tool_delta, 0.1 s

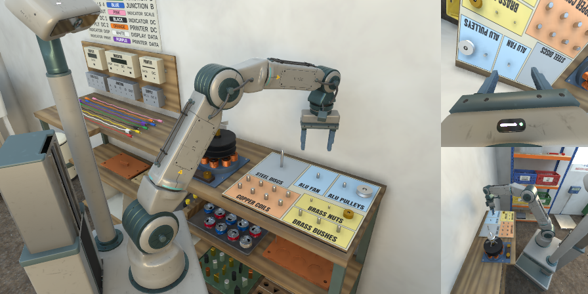R 293 511 890, 0 100 0, -99 0 15, 72. Base. Camera 668, -2 49 87, 100 4 0

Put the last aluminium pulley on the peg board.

R485546475499500500500
